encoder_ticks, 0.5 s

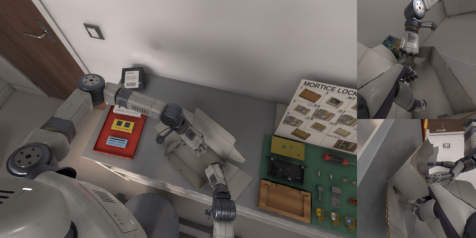R joints -2 37 -24 120 38 -37 -68, 494 -151 54, 78 -5 -63, 10 99 5, 0, tips 13 40 124, 17 51 126, 6 45 63, -10 43 56, -22 42 51. L joints 69 33 -89 102 83 -47 -21, 468 0 80, 0 -1 -100, -9 100 0, 64, tips 15 -8 125, 21 -87 125, 4 -87 125, -12 -88 121, -27 -89 109. Torso joints 777. Base. Camera 246 -159 946, 31 31 -90, 65 -76 -4
2021,2470,1781,3412,2482,1622,1277,0,13,40,124,17,51,126,6,45,63,-10,43,56,-22,42,51,2830,2428,1032,3205,2992,1509,1811,64,15,-8,125,21,-87,125,4,-87,125,-12,-88,121,-27,-89,109,777,0,0,2048

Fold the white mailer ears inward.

2022,2470,1777,3404,2484,1620,1277,0,24,67,112,22,25,112,6,45,63,-10,43,56,-21,42,51,2850,2494,1038,3311,2947,1503,1810,43,16,-20,124,21,-78,125,4,-79,125,-12,-79,121,-27,-81,109,776,0,0,2048
